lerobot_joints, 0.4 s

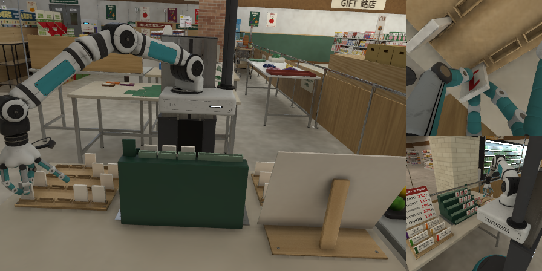R joints 41 64 59 0 57 -42, 582 -460 45, 0 0 -100, 100 1 0, 17, tips 0 -16 146, 113 -37 129, 10 14 146, -10 13 146, -113 -36 129. Torso joints 714. Base. Camera 1388 75 531, -94 1 -34, -1 100 4
{"j1.pos": 41.5, "j2.pos": 64.4, "j3.pos": 59.0, "j4.pos": 0.1, "j5.pos": 56.6, "j6.pos": -42.0, "grip.pos": 11, "thumb_x.pos": 0.0, "thumb_y.pos": -16.5, "thumb_z.pos": 146.3, "index_x.pos": 112.6, "index_y.pos": -36.8, "index_z.pos": 129.4, "middle_x.pos": 9.9, "middle_y.pos": 13.9, "middle_z.pos": 146.4, "ring_x.pos": -9.6, "ring_y.pos": 13.2, "ring_z.pos": 146.4, "little_x.pos": -112.7, "little_y.pos": -36.2, "little_z.pos": 129.4, "t1.pos": 713.6, "forward.pos": 0.0, "left.pos": 0.0, "turn_left.pos": 0.0}

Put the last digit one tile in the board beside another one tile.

{"j1.pos": 41.4, "j2.pos": 64.3, "j3.pos": 59.2, "j4.pos": 0.1, "j5.pos": 56.6, "j6.pos": -41.9, "grip.pos": 6, "thumb_x.pos": 0.0, "thumb_y.pos": -12.5, "thumb_z.pos": 146.3, "index_x.pos": 112.9, "index_y.pos": -37.0, "index_z.pos": 129.5, "middle_x.pos": 7.9, "middle_y.pos": 9.9, "middle_z.pos": 146.4, "ring_x.pos": -6.6, "ring_y.pos": 9.2, "ring_z.pos": 146.4, "little_x.pos": -112.3, "little_y.pos": -36.0, "little_z.pos": 129.6, "t1.pos": 713.6, "forward.pos": 0.0, "left.pos": 0.0, "turn_left.pos": 0.0}
